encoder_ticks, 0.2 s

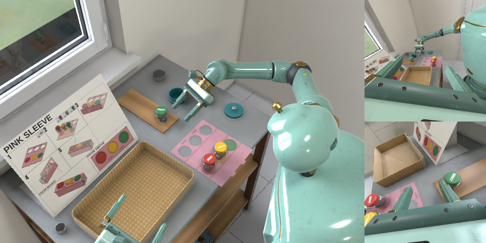R joints 45 72 -34 99 -78 57 -68, 568 -325 108, 47 69 -55, 82 -57 -1, 68. L joints 61 54 -16 104 -71 94 -101, 477 204 338, -7 -98 -17, -90 13 -41, 110. Torso joints 198. Base. Camera 243 558 1189, 22 -60 -77, -94 -34 -1
2559,2871,1665,3178,1158,2691,1274,68,2745,2658,1865,3228,1243,3123,904,110,198,0,0,2048

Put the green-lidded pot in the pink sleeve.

2637,2802,1634,3082,1077,2705,1321,69,2744,2658,1866,3228,1243,3123,903,110,198,0,0,2048
